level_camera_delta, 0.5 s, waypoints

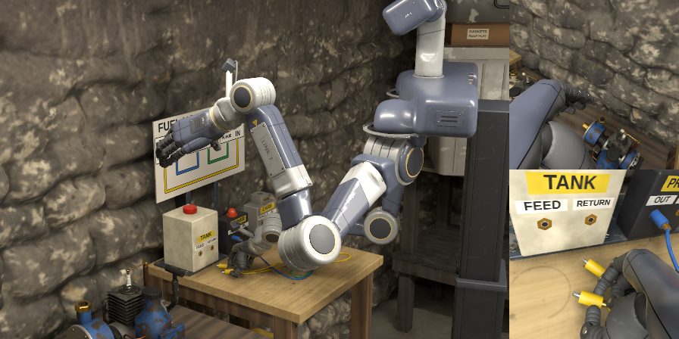R -75 910 2007, -41 91 -11, -26 0 97, 2, tips 17 35 105, 18 62 107, 6 43 69, -10 40 61, -21 40 55. L -140 391 1511, -11 70 70, 98 -4 19, 96, tips 15 12 123, 21 -106 124, 4 -106 125, -13 -107 122, -28 -104 102. Base. Camera 907, 0 28 96, 100 0 0

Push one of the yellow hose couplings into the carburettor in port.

R500476500500500500498t500502499i500498499m500500497r500501497l500501498 L500500500500500500500 B500500500
